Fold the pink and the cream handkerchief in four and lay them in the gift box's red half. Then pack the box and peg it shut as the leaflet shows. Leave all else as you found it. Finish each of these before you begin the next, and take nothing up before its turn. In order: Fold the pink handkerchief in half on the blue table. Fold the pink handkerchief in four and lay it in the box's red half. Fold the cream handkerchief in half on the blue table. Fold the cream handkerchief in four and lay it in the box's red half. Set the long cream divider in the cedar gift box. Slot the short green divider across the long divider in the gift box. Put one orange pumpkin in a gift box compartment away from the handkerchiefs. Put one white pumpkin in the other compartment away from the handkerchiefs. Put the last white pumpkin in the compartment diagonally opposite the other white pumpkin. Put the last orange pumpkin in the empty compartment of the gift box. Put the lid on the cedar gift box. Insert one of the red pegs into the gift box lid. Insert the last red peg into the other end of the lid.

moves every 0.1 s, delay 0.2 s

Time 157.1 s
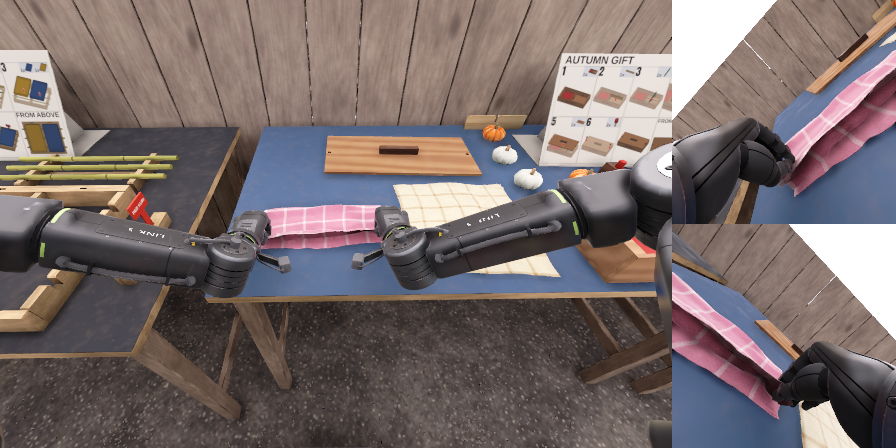C546 R526610350498590544497456590000t511535606i515544606m503544607r489538602l477539592e591542298 L463610347498590544504544410000t513459601i518454605m503457604r490459602l477457592e400545291 E500546

hold
hold
hold
R501498499 L501498499
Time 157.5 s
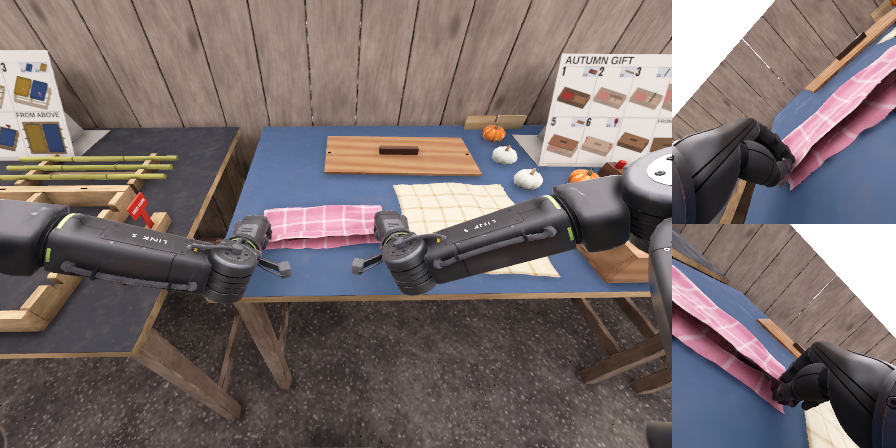C546 R526612350498590544497456590000t511535606i515544606m503544607r489538602l477539592e591543299 L463612347498590544504544410000t513459601i518454605m503457604r490459602l477457592e400545291 E500546

R501497498499500500500 L501497498499499500500
R501495497498500500500 L501495497498499500500
R500494496497499500500 L500493495
R500493496497499500500e502490498 L500493494497500500500
R501493495497499500500 L500493493497500500500
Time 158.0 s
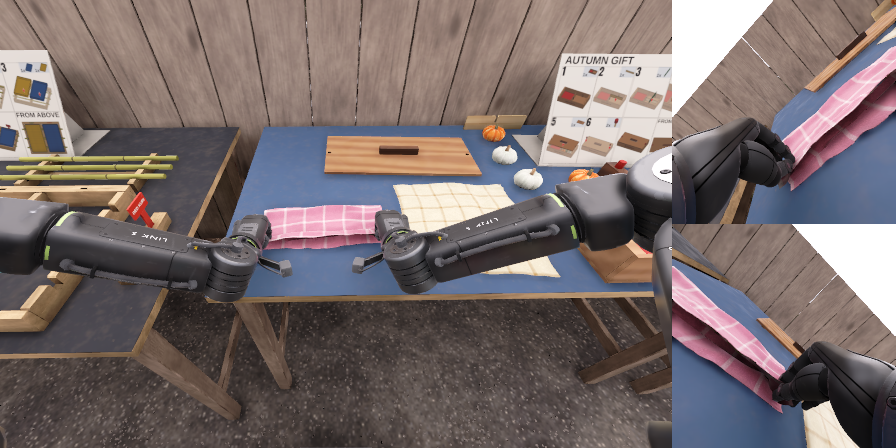C546 R526611349498591542496458591000t511535606i515544606m503544607r489538602l477539592e592542298 L463610346498591542505542409000t513459601i518454605m503457604r490459602l477457592e400545291 E500546

R501495494497499500500 L500495492496499500500
R501498493497499500500 L500497492497499500500
R501501492496499500500 L501501491497499500500
R501504493496499500500 L501504492497499500500
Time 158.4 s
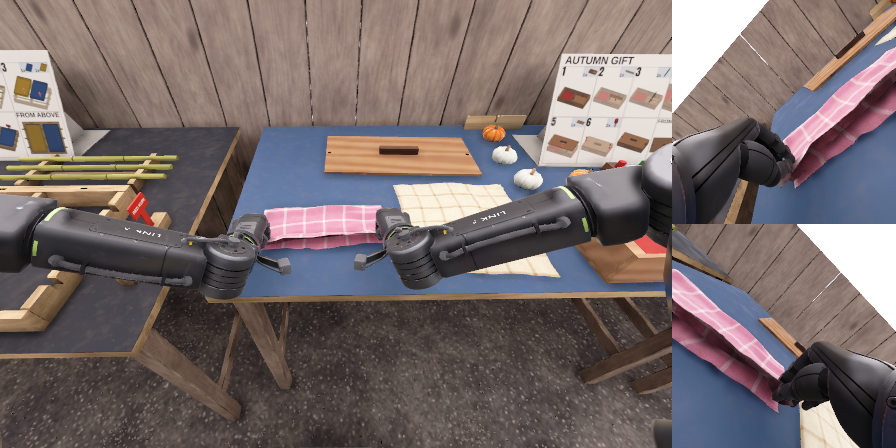C546 R526609347498592538495462592000t511535606i515544606m503544607r489538602l477539592e593539297 L463609343498592538505538408000t513459601i518454605m503457604r490459602l477457592e400543290 E500546

R501505495 L500506493497500500500
R501506496498500500500 L500506495497500500500
R501505497498500500500 L500505496
R501504497 L500504497
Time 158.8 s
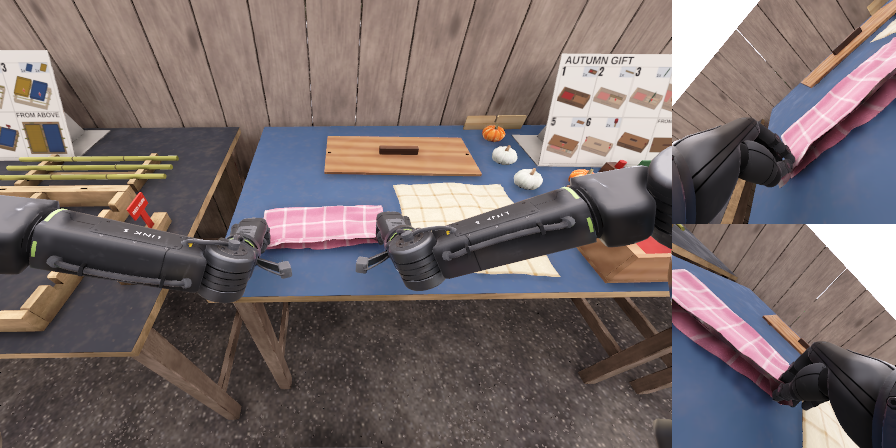C546 R526611345497594535494465593000t511535606i515544606m503544607r489538602l477539592e593539297 L463611341498594535506535407000t513459601i518454605m503457604r490459602l477457592e399544290 E500546

hold
hold
hold
R500499498l500501500 L500499498
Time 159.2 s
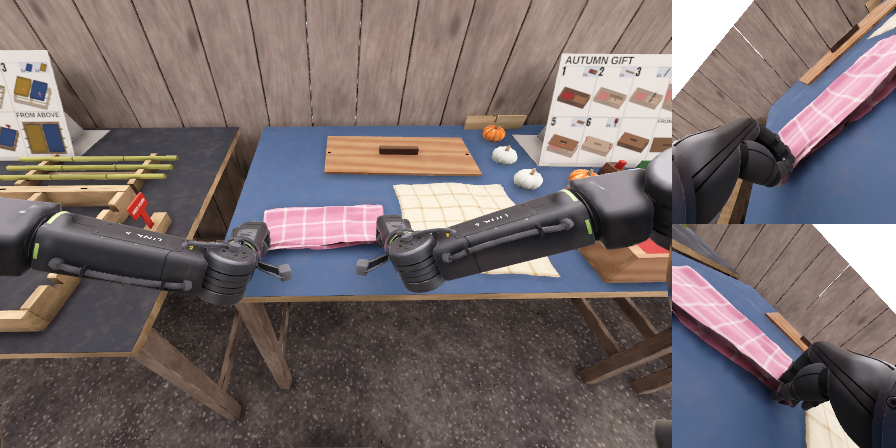C546 R526612345497594534494466594000t511535606i515544606m503544607r489538602l477539592e593540297 L463612341497594534506534406000t513459601i518454605m503457604r490459602l477457592e400544290 E500546

R500499497t503519494i501488496m500493497r500501500l500502500 L501499497t501497499i499506498m501500500r500498500l499498500
R500498496t502505497i502497498m500500498r500507501l500507500 L501499496t500506502i499500499m500496501r500493500l500495500
R501498496t502502498i502498499m500499498r500505500l501503499 L501499495t500511503i500497500m500494501l500493500
R501498496t502495499i502505500m501505499r500507500l500508500 L500498495t500515503i500493500m500491501r500492500l500491500
R501499496t501501498i501501500m500500499r500501500l500502500 L500498495t500509502i500497501m500496501l500494500e500497500
R500499496t501495499i501505500m500505500r500506500l500505500 L501498496t500509501i500493501m500493501r500493500l500493500e501496501
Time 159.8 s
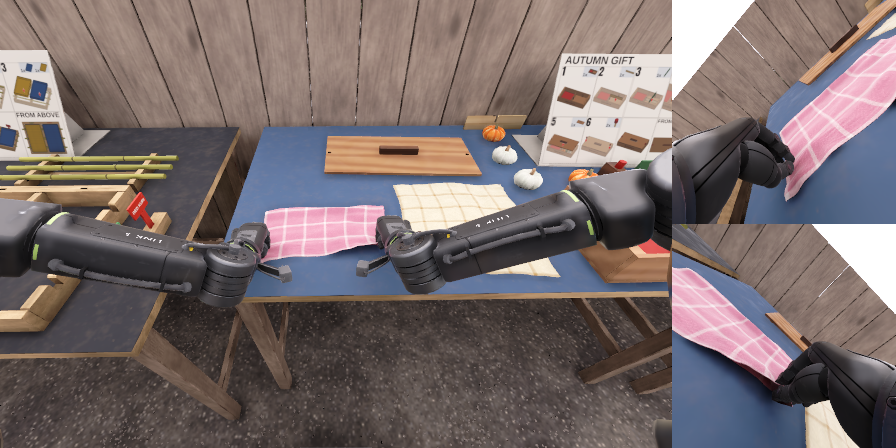C546 R526612344497594534494466594000t512534605i517544606m503544605r489543602l477544591e594540297 L464612340497594534506534406001t513466603i518452605m503452605r490453602l477452592e399544290 E500546

R500499496t500498500i500502500m500503500r500504500l500504500 L501499496t500503500i500498500m500498500r500496500l500496500
R501498496t500492500i500507499m500508500r500509500l500506500 L501498496t500507500i500494500m500494500r500492500l500493500
R501498496t500497500i500502499m500503500r500504500 Lt500501500i500499500m500499500r500498500l500499500
R501498496t500493500i500507500m500507500r500507500l500507500 L500498496t500506500i500494500m500494500r500494500l500494500
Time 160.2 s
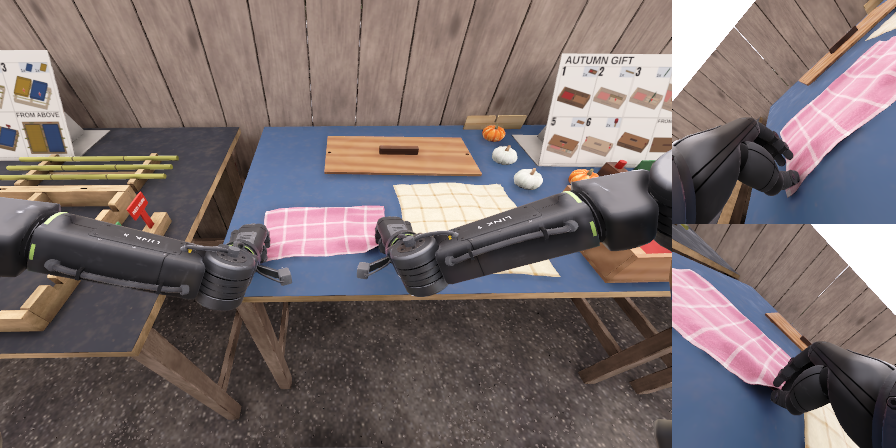C546 R526611343497594534494466594007t513530604i518549605m503550605r489549602l477551592e594540296 L464611338497594534506534406018t513476604i518446606m504446605r490446602l477443592e400543290 E500546

R500499496t500497500i500503500m500502500r500503500l500504500 L501498496t500502500i500498500m500498500r500498500l500498500
R500498496t500492500i500508500m500507500r500507500l500508500e497496501 L501497496t500505500i500495500m500495500r500495500l500495500
R500496496t500497500i500502500m500502500r500502500l500503500e499495500 L501495496499500500500t500501500i500499500m500499500r500499500l500499500
R500491495t500493500i500507500m500507500r500507500l500507500 L500490495498500500500t500504500i500496500m500497500r500496500l500497500
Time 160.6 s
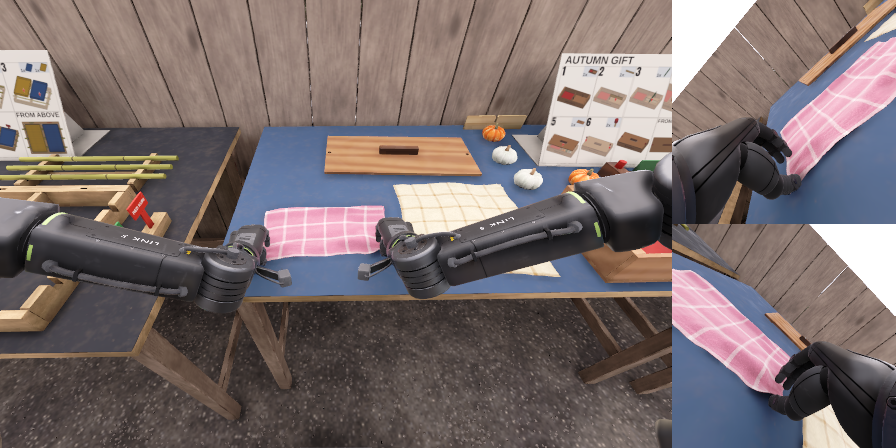C546 R527611342497594534494466594017t513524604i518555605m503554605r489555602l477556592e594539296 L464611337497594534506534406026t513480604i518442606m503442605r490441602l477439592e399543290 E500546

R501487495t500498500i500502500m500503500r500503500l500502500 L499486494497500500500t500502500i500498500r500498500
R501483495500498500500t500493500i500507500m500507500r500507500l500507500 L498481493497501500500t500503500i500497500m500497500r500497500l500497500
R500480496499496499500t500497500i500502500m500502500r500502500l500502500 L496477492496501500500
R499477498498492498500t500495500i500505500m500505500r500505500l500505500 L493474492496501500500t500502500i499498500m500498500r500498500l500498500e488482485
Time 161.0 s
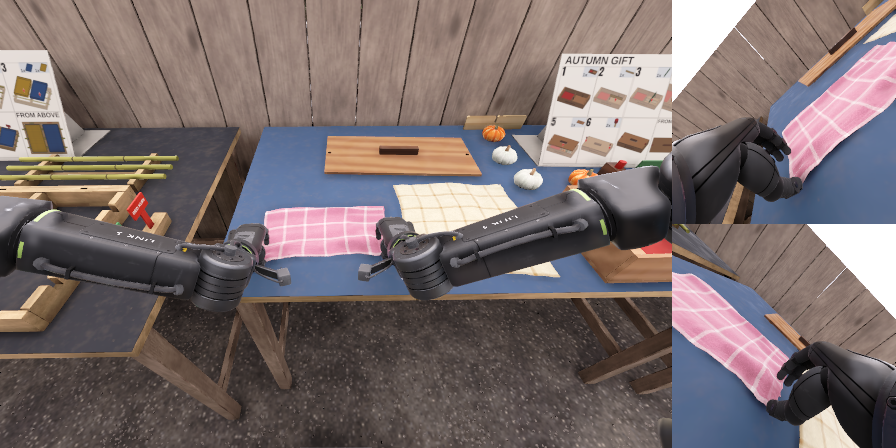C546 R527608340497594534494466594029t513519604i518560605m503560605r489561602l477562592e595537295 L464608336498595532506532405032t513483604i518438606m503439605r490438602l477436592e398541288 E500546

R498475501496487498500i500502500m500502500r500502500l500502500 L492473493495501499500t500502500l500498500e488481483
R498475503496484498500t500496500i500504500m500504500r500504500l500504500e514483484 L490473495495501500500t500502500i500498500m500498500r500498500
R498475506495483498500e514486484 L489473496495501500500t500502500l500498500
R496477509495483497500t500497500i500503500m500503500r500503500l500503500e509486488 L487473497495501500500t500502500m500498500
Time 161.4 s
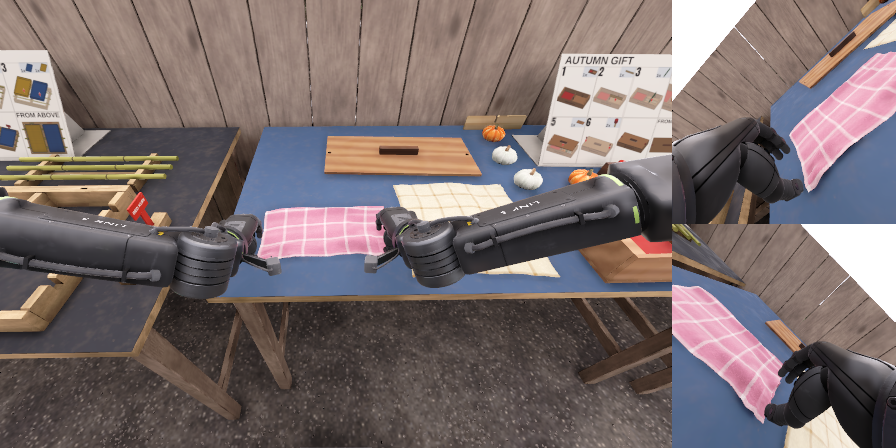C546 R526600340496595530483469594038t512514604i518565605m503565605r489565602l477567592e599530291 L461599333498596527505527404036t512485604i517436606m503436605r490436602l476434592e393534282 E500546

R493478512495483497500 L485473497495501500500t500502500i500498500m500498500r500498500l500498500
R489481513496483498500t500497500i500503500m500503500r500503500l500503500e497486497 L483474498495501499500
R486484514496483498500e493490501 L482475498495501500500t500502500i500498500m500498500r500498500l500498500
R484487514495483498500t500497500i500503500m500503500r500503500l501503500e488490505 L481476497495501500500m500499500
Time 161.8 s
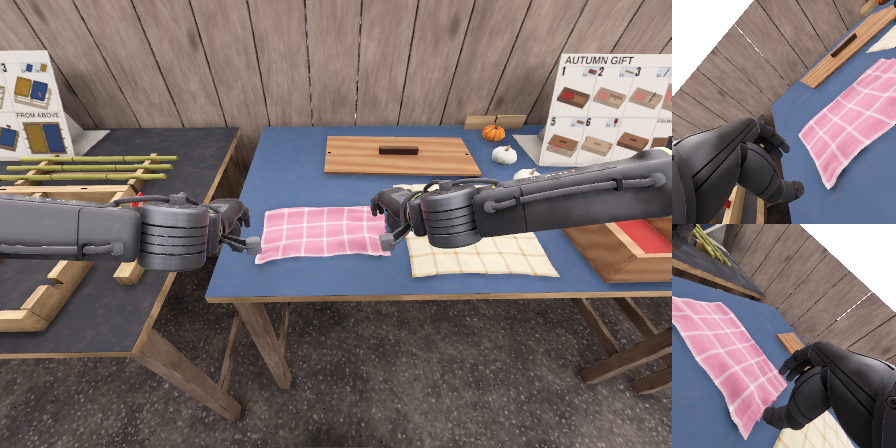C546 R524593343494597523463476590044t512511604i518568605m503568605r489568602l476570592e601525287 L457590332499598521503521402041t512487604i518434606m503434605r489434602l476432592e388530274 E500546

R483490515495483498500e483490508 L480477497495501500500t500502500i500498500m500499500r500498500
R481492515496483498500t500497500i500502500m500502500r500502500l500502500e481492510 L479479497495501500500m500499500
R481494515496483498500l500501500e481498512 L479480497495501500500t500502500l501499500
R481495514496484498500t500498500i500502500m500502500r500502500l500501500e480500513 L479481497495501500500m500499500
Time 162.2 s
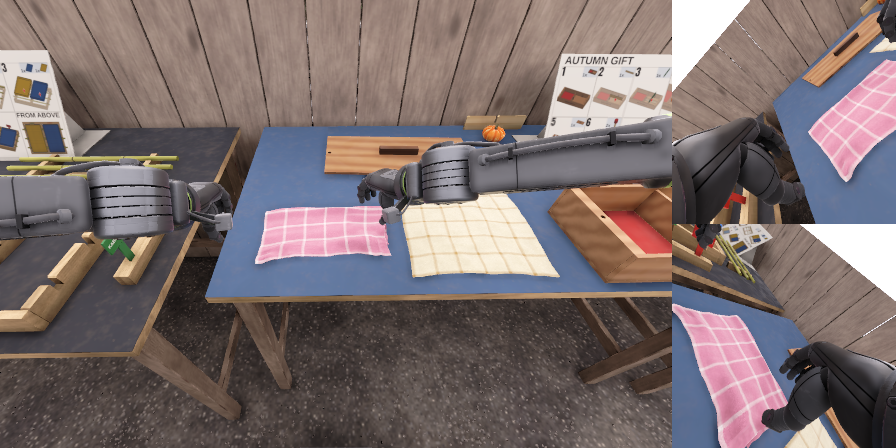C546 R519589349492598516445483581050t512508604i518571605m503571605r489571602l477574592e596522289 L450582331500599515502515401044t512489604i518432606m503433606r489432602l476431592e383530266 E500546

R482496513496485498500 L480482497496501500500
R484498511497486498500 L482485497
R486498508497488498500 L484488497
R490499505498491499500 L488491498
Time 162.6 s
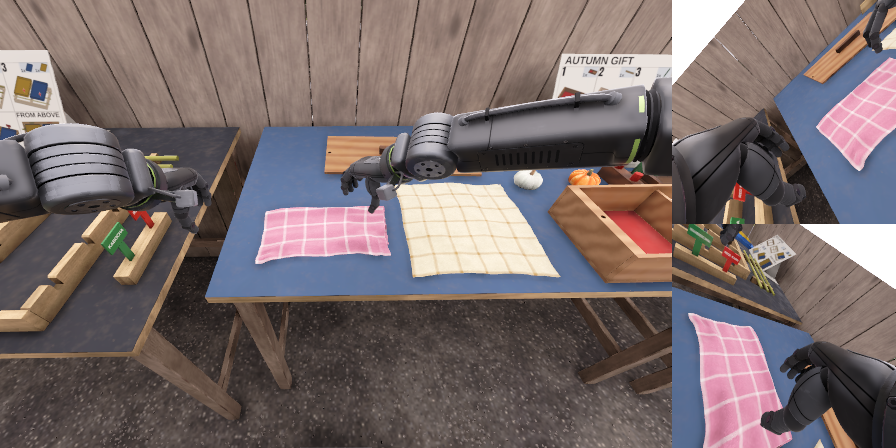C546 R512587354493599509430489570054t512506604i518573605m503573605r489573602l477575592e590522294 L443575331500600509501509400046t512490604i518432606m503432605r489431602l477430592e380531259 E500546

R493499503499494500500 L492494499
L497496499
hold
hold
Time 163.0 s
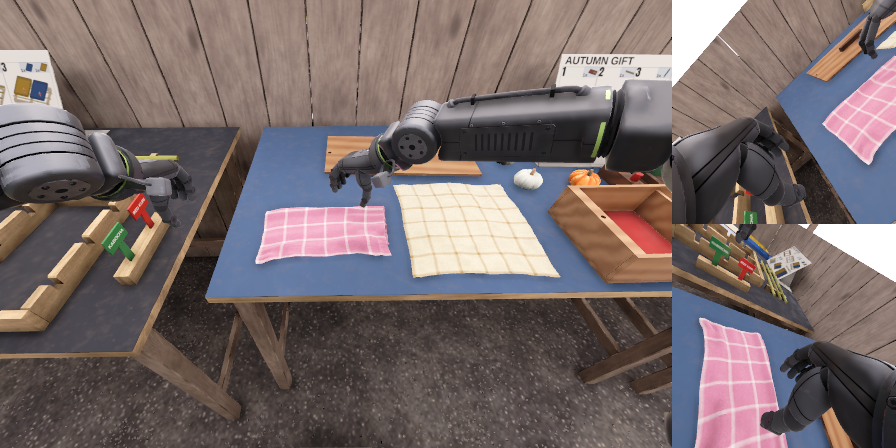C546 R508587356493600506422491562054t512506604i518573605m503573605r489573602l477575592e588526296 L438572330500600509501509400046t512490604i518432606m503432605r489431602l477430592e378533256 E500546

R501499499500500500500
hold
hold
hold
hold
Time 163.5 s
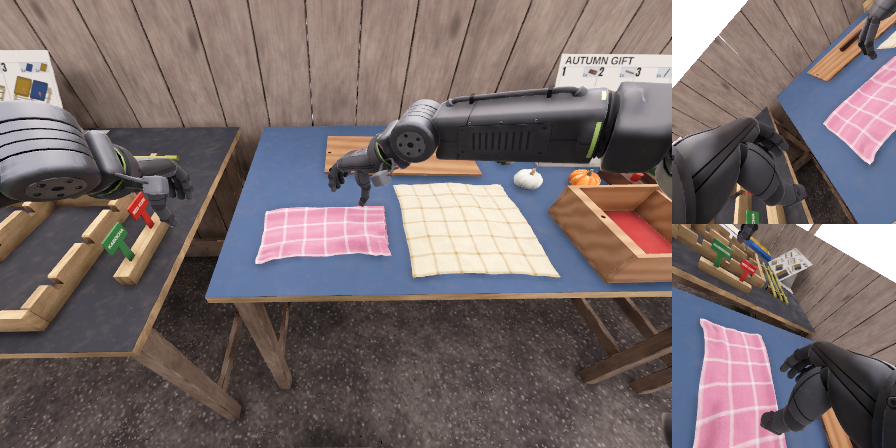C546 R508587356493600506422491562054t512506604i518573605m503573605r489573602l477575592e588526296 L438572330500600509501509400046t512490604i518432606m503432605r489431602l477430592e378532256 E500546

hold
L501499499
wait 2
R500501499500498500500 L501499499
R498502500500496500500t500499500m500501500r500501500l500501500
R494505500500493499500
R491508501500489499500i499501500
R489511501500486499500
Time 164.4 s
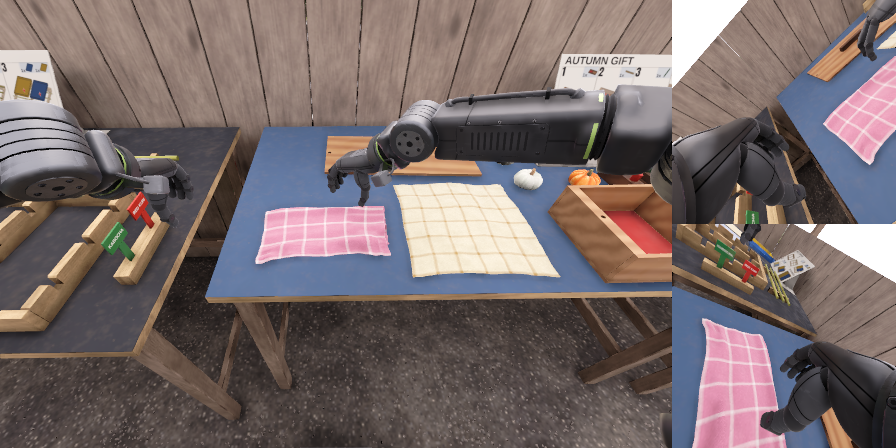C546 R507588356494600505419492557055t512505604i518573605m503574605r489574602l477575592e587528297 L438572330500600509501509400046t512490604i518432606m503432605r489431602l477430592e378532256 E500546

R487513501499483499500t500499500i500501500
R487515501499482499500
R487516500500481499500i500501500m500501500r500501500l500501500e485526511
R487517501500481500500e483525510
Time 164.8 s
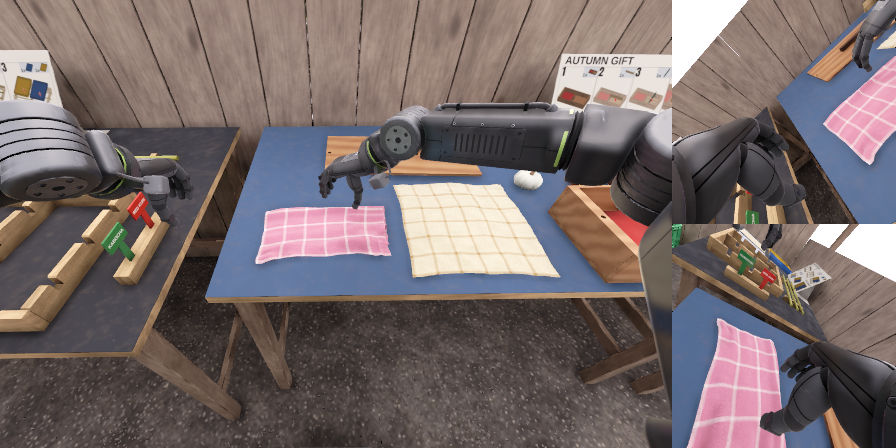C546 R503592357494600503410494542056t512505604i518574605m503574605r489574602l477575592e584536301 L438572330500600509501509400046t512490604i518432606m503432605r489431602l477430592e378532256 E500546

R488517500500481499500t500499500l500501499
R489518501500481499500
R491519500500481499500i500501500l500501500
R492520500500481499500
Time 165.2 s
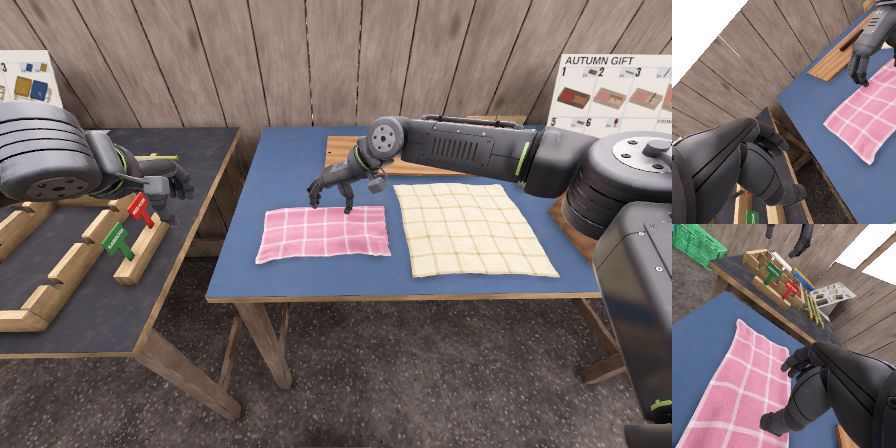C546 R498599358495600501402495517058t512504604i517575605m503575605r489575602l477576591e578545305 L438572330500600509501509400046t512490604i518432606m503432605r489431602l477430592e378532256 E500546

R493520500500482499500t501499500m500501500r500501500l500501500
R494520500500485499500
R496520500500490499500
R498518499
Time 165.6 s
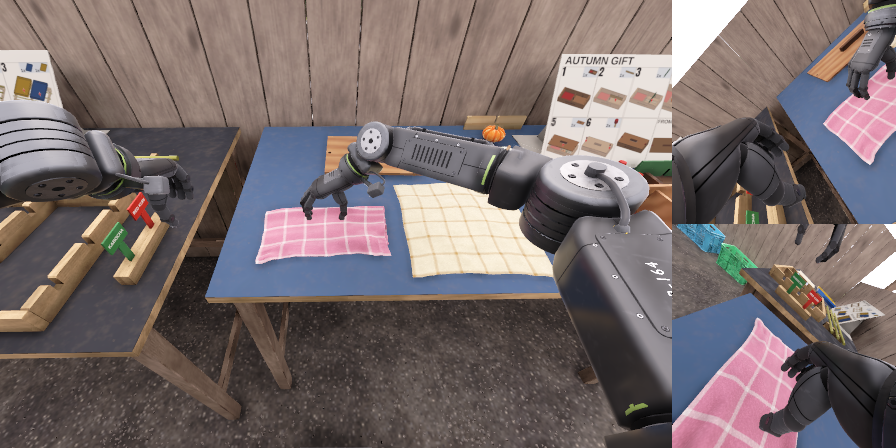C546 R496606358496600500400496499059t513504604i517575605m503575605r489576602l477577591e570553307 L438572330500600509501509400046t512490604i518432606m503432605r489431602l477430592e378532256 E500546

R499515499500498500500
R500511499
R501508499
hold
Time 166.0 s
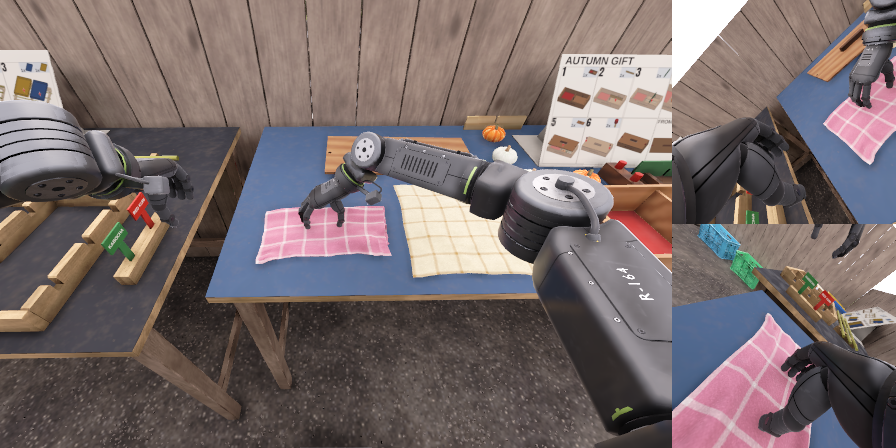C546 R495612358497600499400497494059t513503604i517575605m503575605r489576602l477577591e567557307 L439572330500600509501509400046t512490604i518432606m503432605r489431602l477430592e379532256 E500546

hold
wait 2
R501500499
R500501499
R500502499
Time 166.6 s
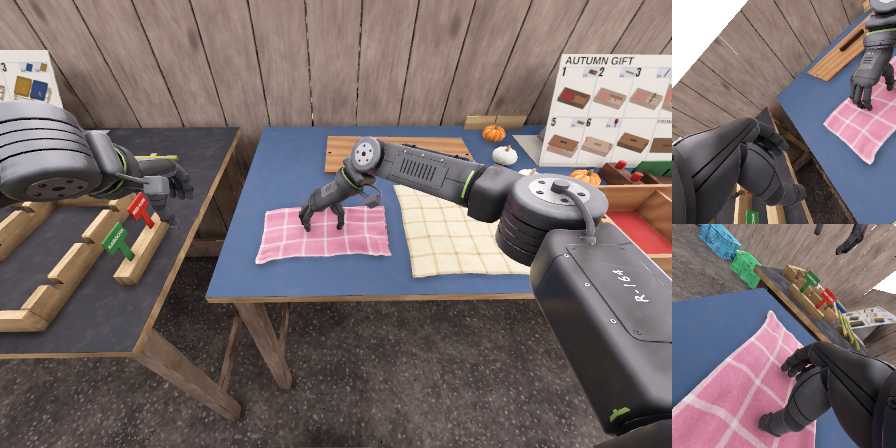C546 R495613358497600500400497494059t513503604i517575605m503575605r489576602l477577591e567558307 L438572330500600509501509400046t512490604i518432606m503432605r489431602l477430592e378532256 E500546

R500503499
R501503499
R501503498
R501502498
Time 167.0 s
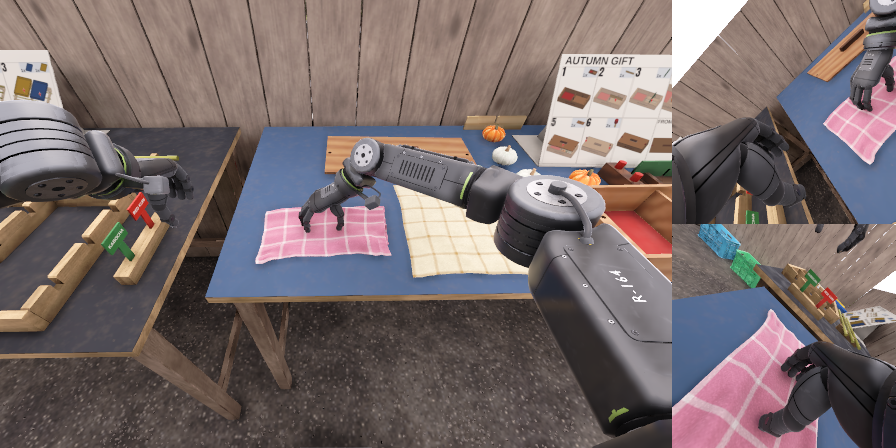C546 R495614358497600499400497494059t513503604i517575605m503575605r489576602l477577591e567558307 L438572330500600509501509400046t512490604i518432606m503432605r489431602l477430592e378532256 E500546

R501502499
R501502499
hold
R501503499t500502500i500498500m500498500r500498500l500498501
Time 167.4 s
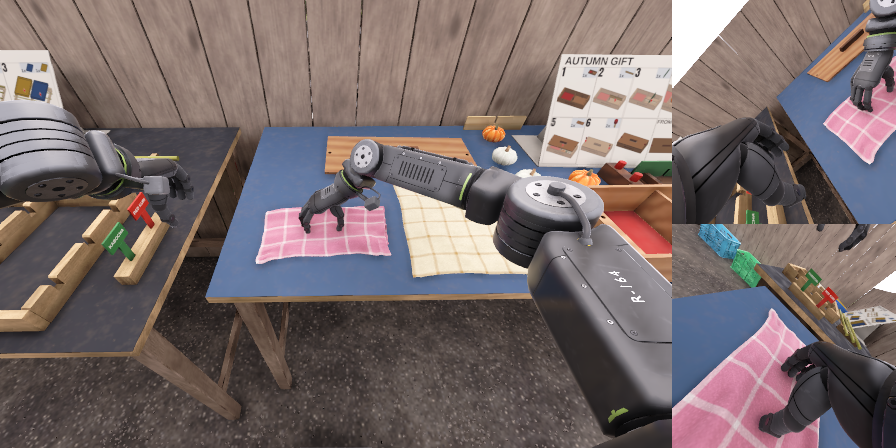C546 R495615358497600500400497494060t512503604i517575605m503575605r489576602l477577591e566559307 L438572330500600509501509400046t512490604i518432606m503432605r489431602l477430592e378532256 E500546

hold
R501502499t500503500i500499500m501500500r500495500l500496501
Rt500511500i500496500m500498500r500494500l500494500
R501502499t501519499i500492500m500496500
Rt501524498i500489500m500494500
Rt502522497i500489499m500493499r500496500l500497500
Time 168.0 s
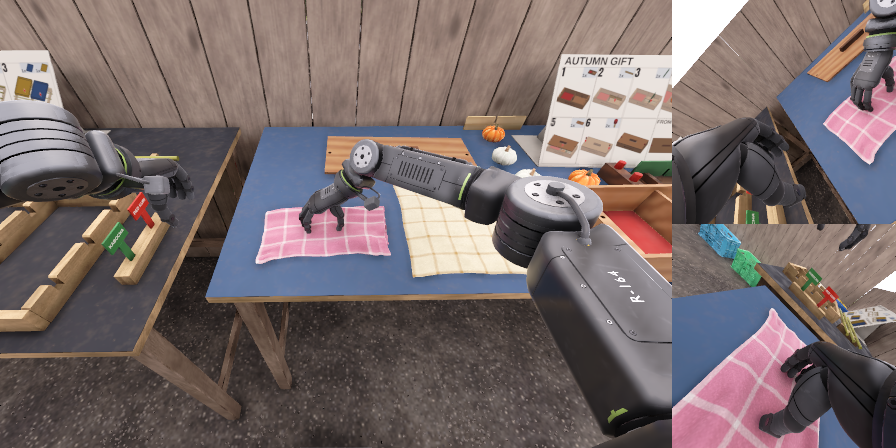C546 R495615358497600500400497494055t512505604i517572605m503574605r489570602l477571592e566558307 L438572330500600509501509400046t512490604i518432606m503432605r489431602l477430592e378532256 E500546

R501502499500500502500t501515497i500491499m500492499r500493500l500494500
Rt501507499i500493499m500492499r500491500l500492500 L501499499
R501501499t500499501i500496500m500495500r500492500l500493500
R501502499500500501500t500496501r500496500
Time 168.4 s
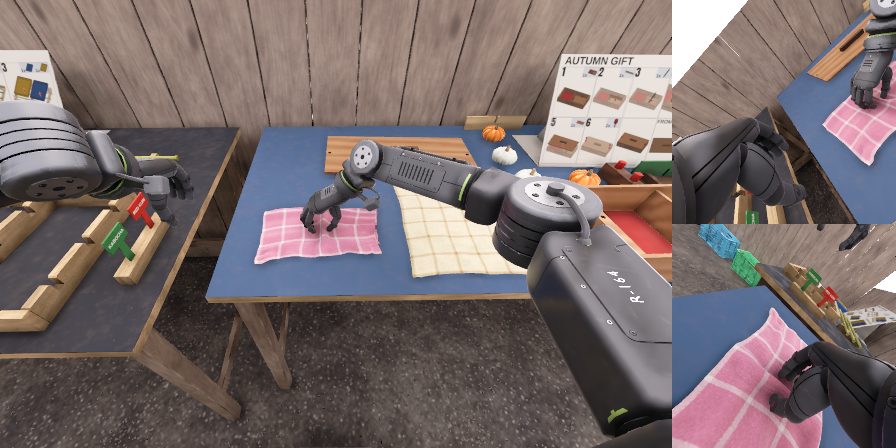C546 R494615358496600500400496494021t514529601i517560604m503565604r489564602l477566592e567559307 L438572330500600509501509400046t512490604i518432606m503432605r489431602l477430592e378532256 E500546

Rt499492502i500502501m500500501r500501500l500501500
R502502499500500501500t499490503i500503501m500500501
Rt499489503i500504501r500503500l500503500
R502503499500500501500t499494502i500501500r500498500l500498500
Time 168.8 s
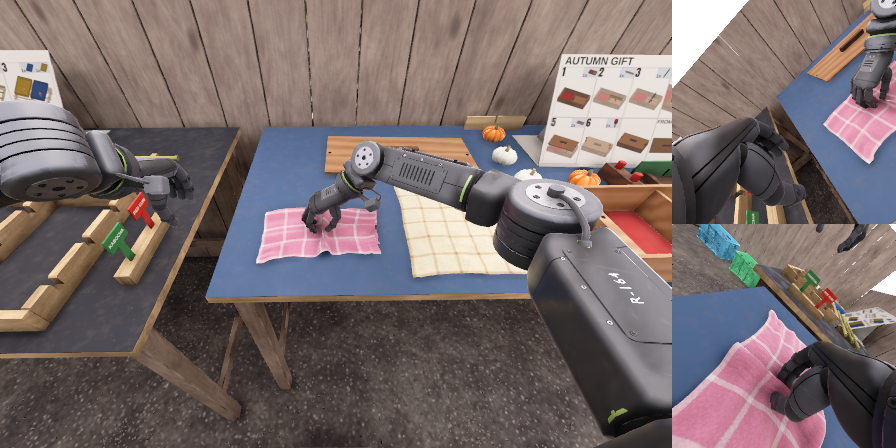C546 R494615358495600500400495494020t514527602i517558605m503562605r489560602l477562592e567559307 L439572330500600509501509400046t512490604i518432606m503432605r489431602l477430592e379532256 E500546

R502504499500500501500t500500501i500496500m500499500r500494500l500494500
R502504499500500502500t500506499i500492499m500497500
R502503499t501513496i500490498m500495499
R501503499500500502500t501513496i500491498m500495499r500497500l500497500
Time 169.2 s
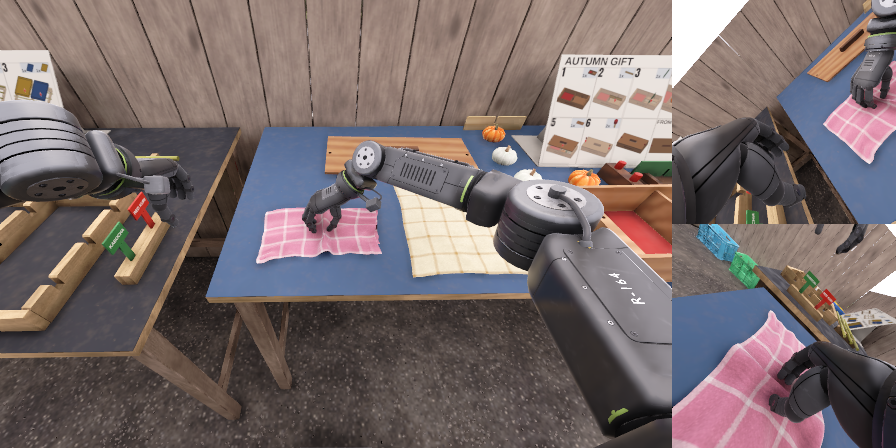C546 R495615358494600500400494494020t513527603i517559605m503561605r489558602l476559592e568560307 L439572330500600509501509400046t512490604i518432606m503432605r489431602l477430592e379532257 E500546

R501502499500500502500t501510497i500493498m500495499
R501501499500500502500r500497500l500497500
R502502499500500502500t500506498i500494498m500496499l500497500
R501502499500500502500r500497500
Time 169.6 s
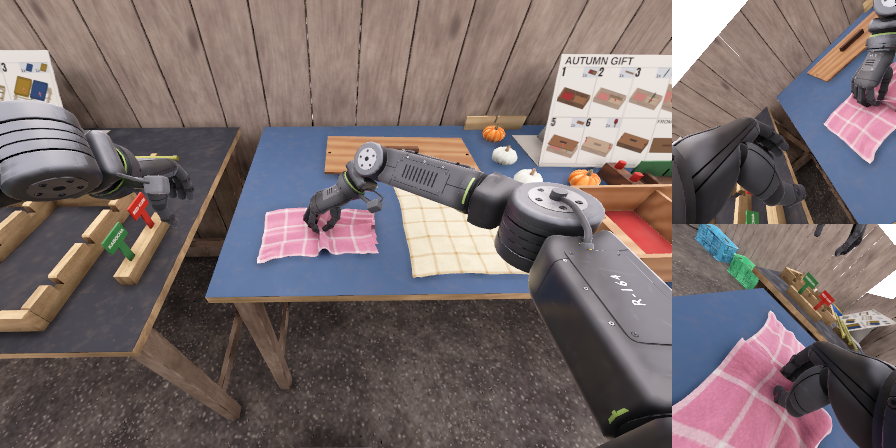C546 R495615358491600500401491494003t514538600i517551604m503555604r489553602l476555592e568561306 L438572330500600509501509400046t512490604i518432606m503432605r489431602l477430592e378532256 E500546

R501502499500500502500i500494499l501498500
R501502499500500502500t501506498m500498500
R502502499500500502500m500498500l500499500
R502503499500500502500t501507498i499494499m500497500r500498500l500498500
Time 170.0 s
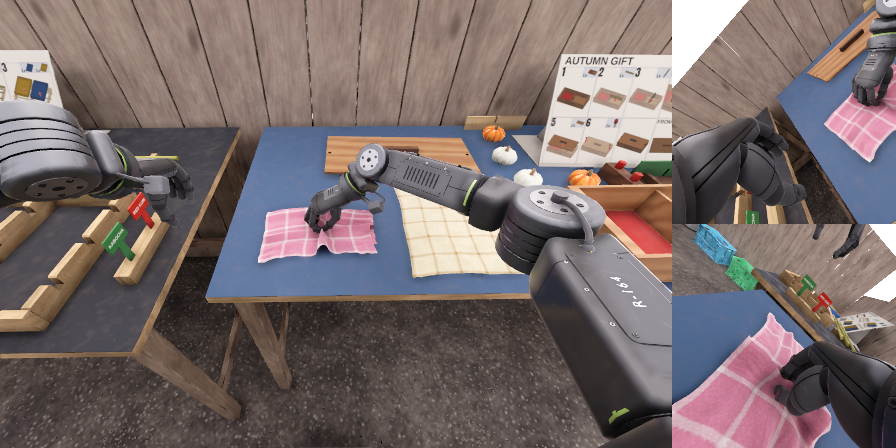C546 R494615358489599500401489494001t513538600i518550604m503553604r489551602l477553592e569562306 L438572330500600509501509400046t512490604i518432606m503432605r489431602l477430592e378532256 E500546

R502503499500500502500i499493498
R501503499499500502500t501508497m500497499l500498500
R501503499499500502500i500492497m500496499r500498500l500498500
R501503499500500502500t502509496
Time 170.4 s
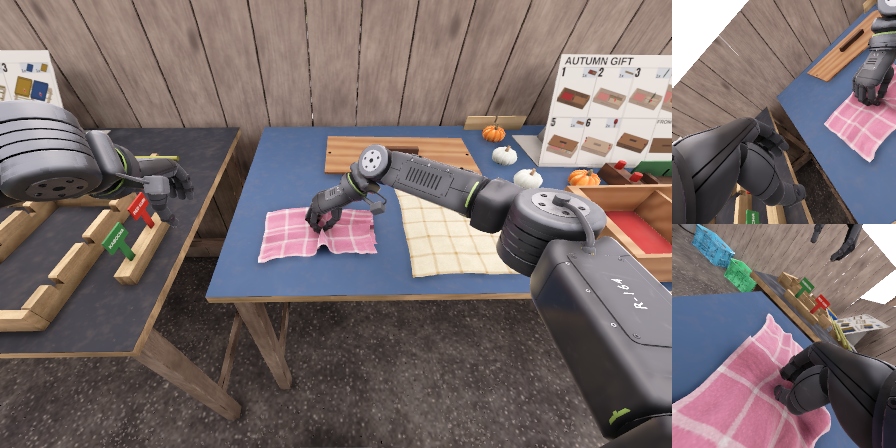C546 R495615358486599500401486494001t513538601i517550604m503553604r489549602l477551592e569563306 L438572330500600509501509400046t512490604i518432606m503432605r489431602l477430592e378532256 E500546

hold
hold
Ri499492498
hold
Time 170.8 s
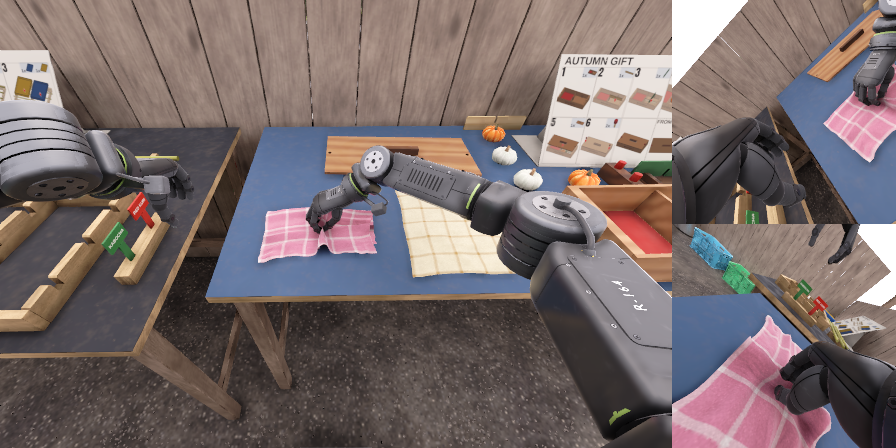C546 R494615358484599499401484494000t513538601i518549604m503552604r489548602l477549592e570563306 L439572330500600509501509400046t512490604i518432606m503432605r489431602l477430592e378532256 E500546

hold
Rt502510496r500499500l500499500
Ri500492497m501496499
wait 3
R502501499
R502499499500500499500
R501495499500500498500
R501490499500500498500i499491497
R501486499500500497500
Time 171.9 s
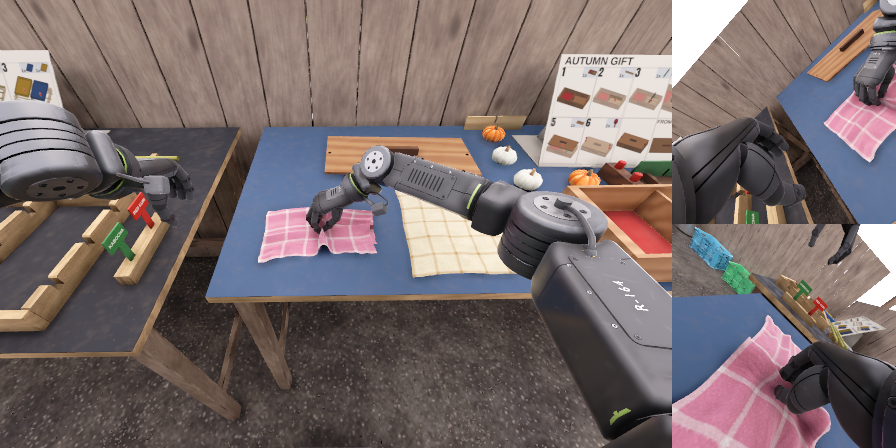C546 R495615358485599499401485494000t513538601i518549604m504551605r489547602l477548592e570563306 L438572330500600509501509400046t512490604i518432606m503432605r489431602l477430592e378532256 E500546

R501484499500500497500
R500483499500500497500r500499500l500499500
R500482499500500497500t502511496
R500482499500500497500
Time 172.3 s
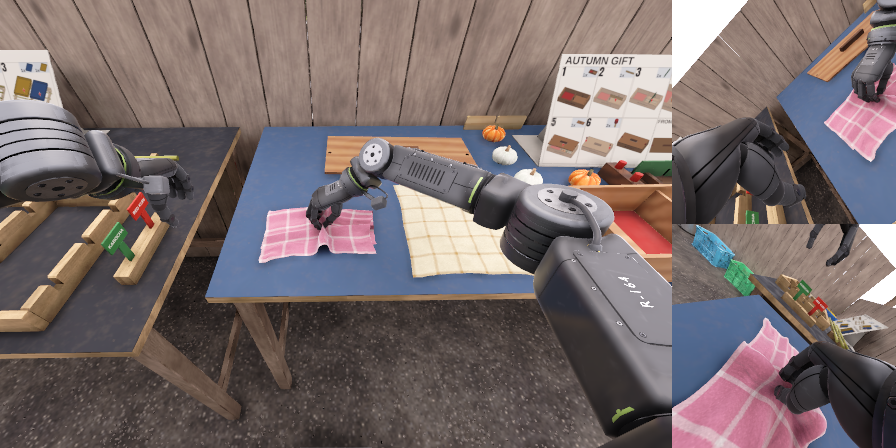C546 R495611358488599499401488494000t513538601i518549605m504551604r489547602l477548592e570559306 L438572330500600509501509400046t512490604i518432606m503432605r489431602l477430592e378532256 E500546

R500481499500500497500m500496499
R500482499500500497500t502511495i499490496r500499500
R501482499500500497500l500499500
R501482499500500497500
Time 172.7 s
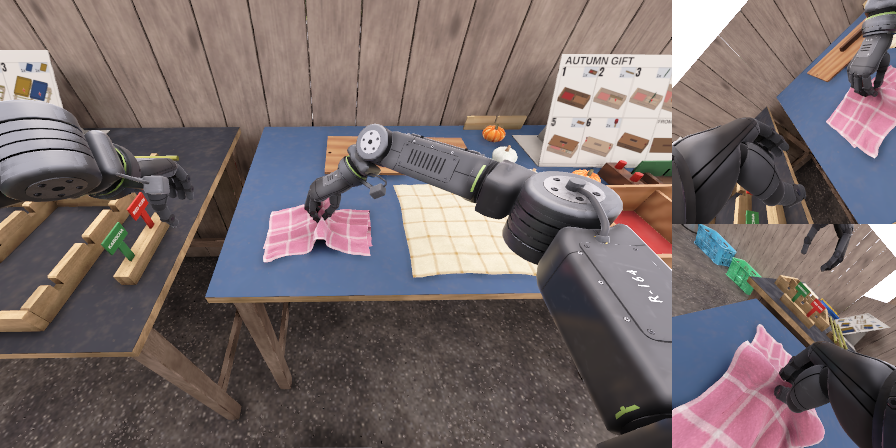C546 R495604358493600499400493494000t512538602i518549605m504551605r489546602l477547592e569555307 L438572330500600509501509400046t512490604i518432606m503432605r489431602l477430592e378532256 E500546

R501483499500500497500e496486501
R500484499
R500486499
R501489499500500499500
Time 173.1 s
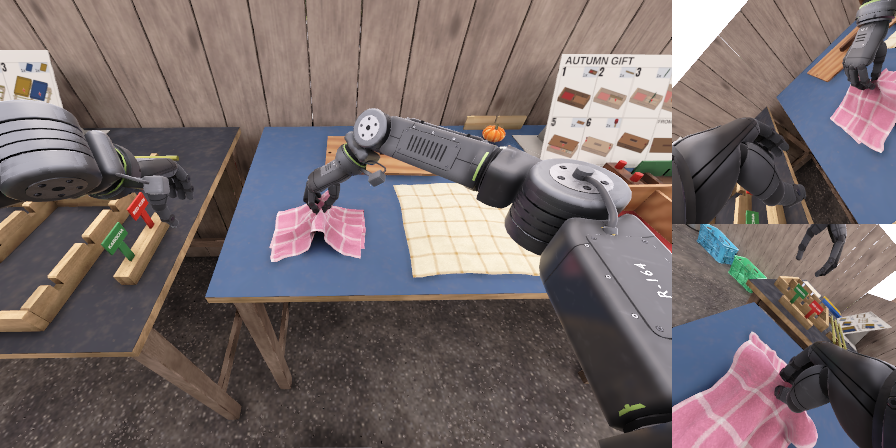C546 R495599358496600499400496494000t512538602i517549605m504551605r489545602l477546592e568550307 L438572330500600509501509400046t512490604i518432606m503432605r489431602l477430592e378532256 E500546

R501492499
R501495499
hold
hold
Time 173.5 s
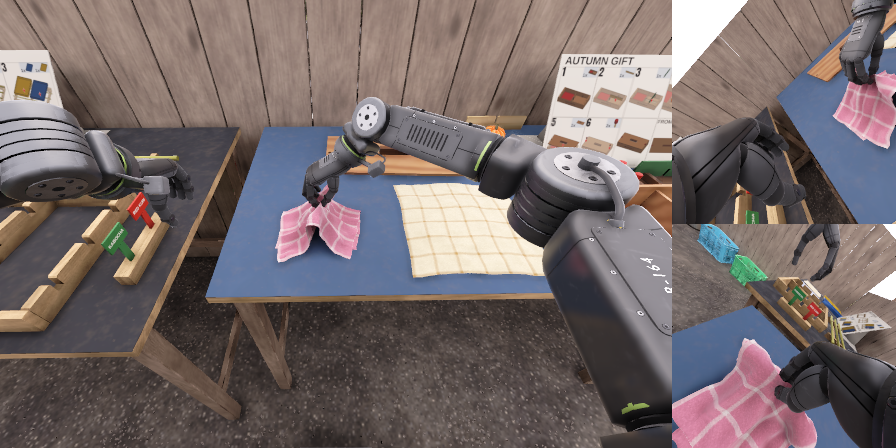C546 R495595358497600499400497494000t512538602i517549605m504551605r489545602l477546592e568549307 L439572330500600509501509400046t512490604i518432606m503432605r489431602l477430592e378532256 E500546

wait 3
R501498498
R501496498
R501494499
R502493499
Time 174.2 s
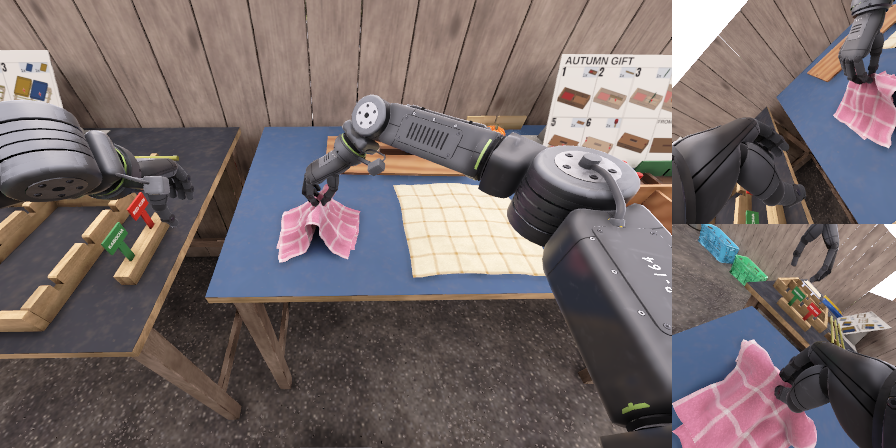C546 R494594358497600499400497494000t512538602i517549605m504551605r489545602l477546592e568548307 L438572330500600509501509400046t512490604i518432606m503432605r489431602l477430592e378532256 E500546

R502491499
R502490499
R502488498
R503487498
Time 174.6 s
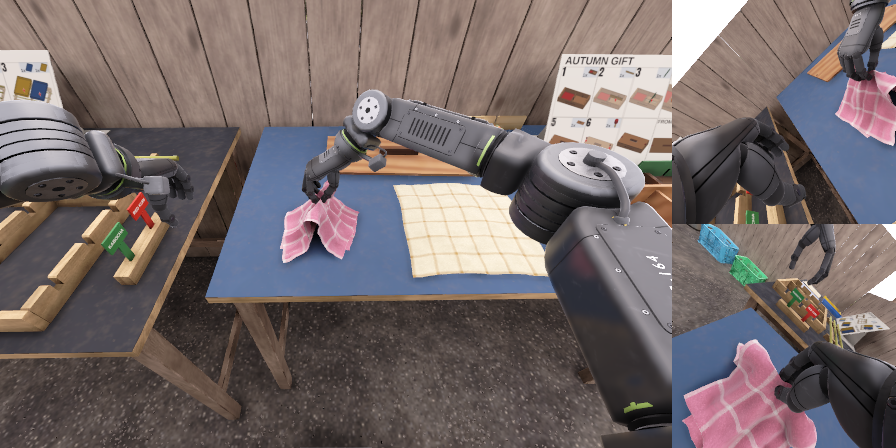C546 R495592358497600499400497494000t512538602i517549605m504551605r489545602l477546592e568547307 L439572330500600509501509400046t512490604i518432606m503432605r489431602l477430592e378532256 E500546

R504486498
R505486498
R506486498
R507486498500502500500
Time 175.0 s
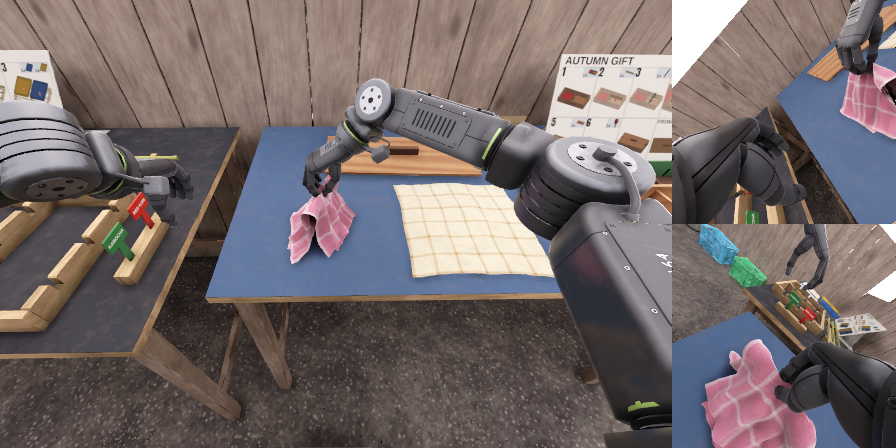C546 R496587358497600499400497494000t512538602i517549605m504551605r489545602l477546592e569545307 L439572330500600509501509400046t512490604i518432606m503432605r489431602l477430592e378532256 E500546

R508485498500505500500
R509485498500511500500e514487495
R510486497500516500500e519485493
R511487497500519500500e520483492
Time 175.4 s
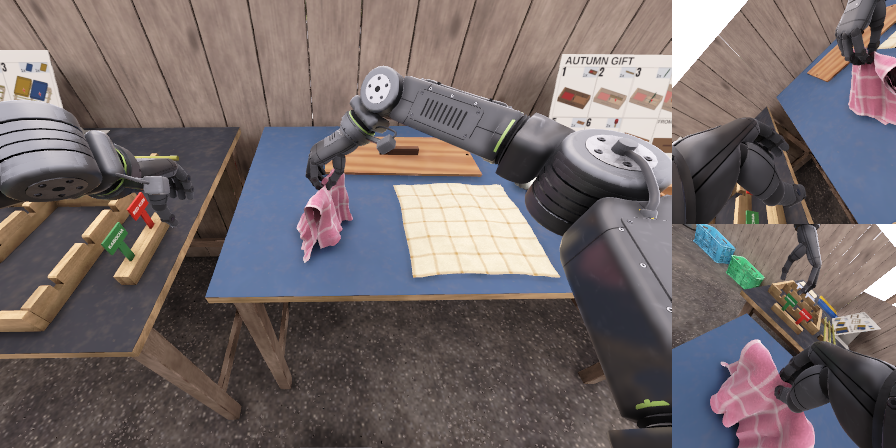C546 R498582357497600499400497499000t512538602i517549605m504551605r489545602l477546592e572542306 L439572330500600509501509400046t512490604i518432606m503432605r489431602l477430592e378532256 E500546

R512488497500520500500
R512488497500520500500
R513489497499520500500
R513490497499520500500
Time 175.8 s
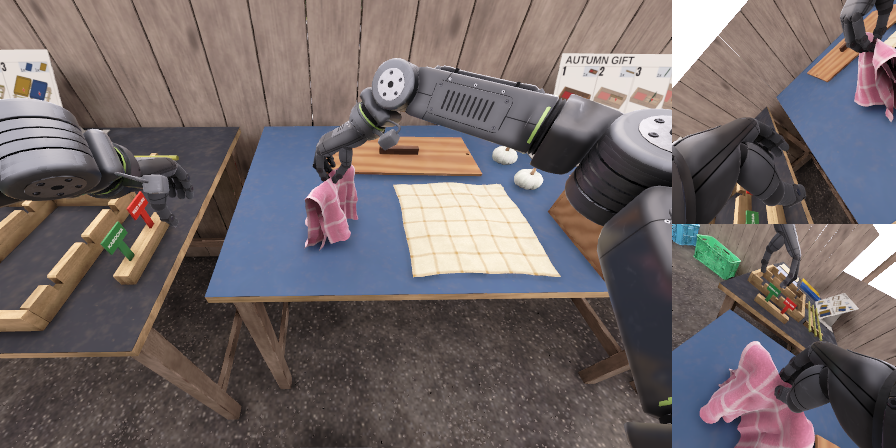C546 R502578357497600500403497523000t512538602i517549605m504551605r489545602l477546592e580536303 L438572330500600509501509400046t512490604i518432606m503432605r489431602l477430592e378532256 E500546

R514490497500520500500
R514491497500520500500
R515491497500520500500e512479488
R515492497500520500500
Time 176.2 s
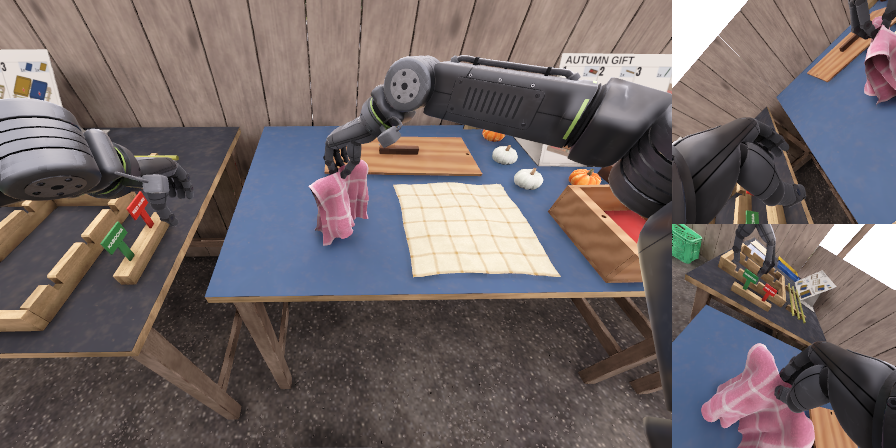C546 R506575356497600500411498546000t512538602i517549605m504550605r489545602l477546592e586530299 L438572330500600509501509400046t512490604i518432606m503432605r489431602l477430592e378532256 E500546

R515492497500521500500
R515493497499521499500
R515494497499520499500
R515494497500520499500m500496498
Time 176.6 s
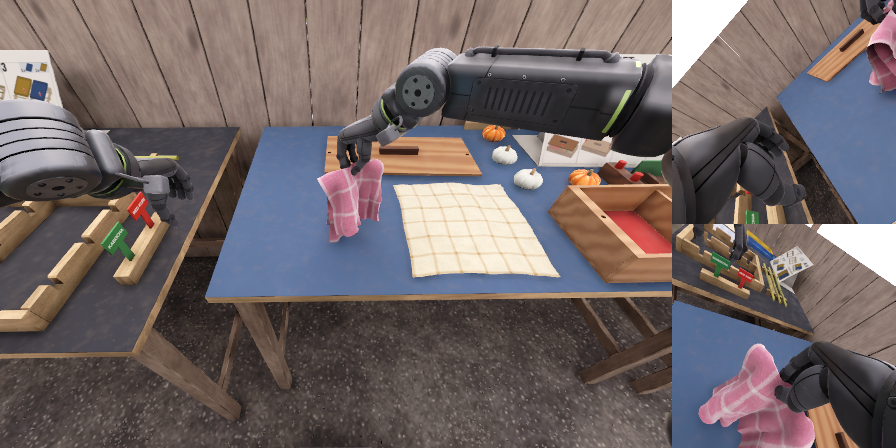C546 R511572356498600500426498567000t512538602i517549605m504550605r489545602l477546592e589523295 L438572330500600509501509400046t512490604i518432606m503432605r489431602l477430592e378532256 E500546

R515494496500520500500e503481489
R516494496500520500500
R516495497500520500500
R516496497500520499500
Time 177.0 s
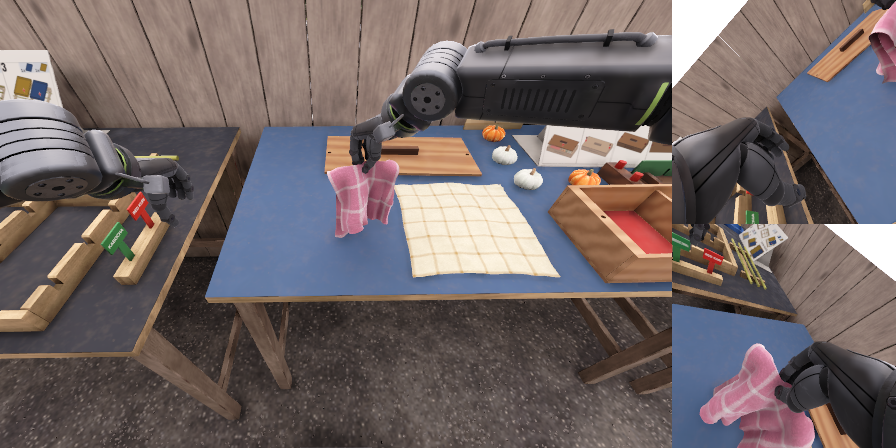C546 R517570355498600501447499584000t512538602i517549605m503550605r489545602l477546592e590516291 L438572330500600509501509400046t512490604i518432606m503432605r489431602l477430592e378532256 E500546

R515496497500520499500
R515497497499519499500
R514496497500518500500
R513497497500517500500e497490494
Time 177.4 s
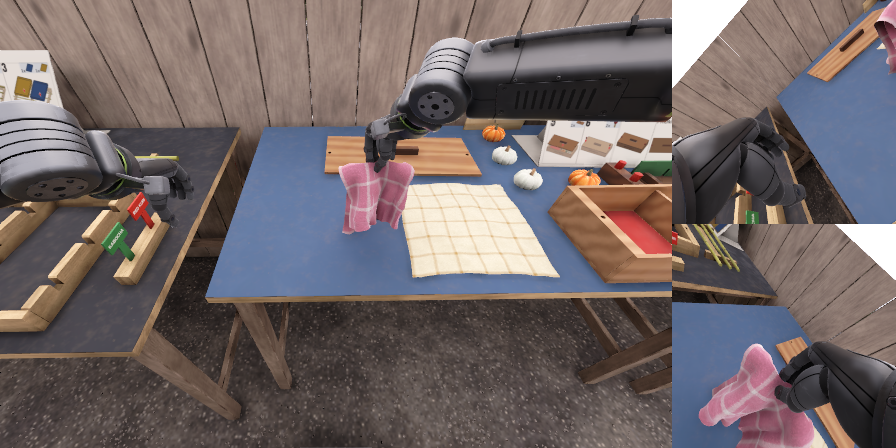C546 R522570354499600500468499595000t512538602i517549605m503550605r489545602l477546592e591512288 L438572330500600509501509400046t512490604i518432606m503432605r489431602l477430592e378532256 E500546

R513497497500516500500
R511498497500514499500
R510498497500513499500
R508498498500510499500
